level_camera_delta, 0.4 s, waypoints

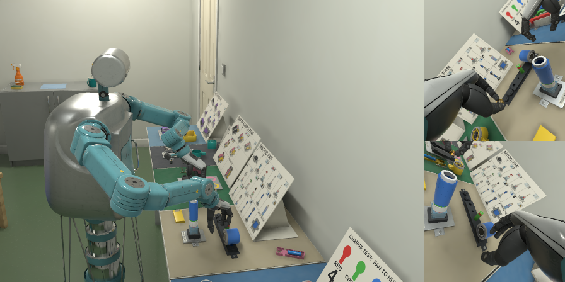R 38 787 1293, 0 100 0, 71 0 70, 44, tips 15 17 124, 23 76 125, 6 76 125. L -49 745 1555, 1 100 0, -99 0 13, 1, tips 15 -36 124, 16 -59 125, 7 -44 70. Base. Camera 920, 1 34 94, 100 -2 0

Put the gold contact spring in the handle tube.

R500500500500500500501t500500500i500501500m500499500 L495478401499519500499t500497499i501503499m500500500
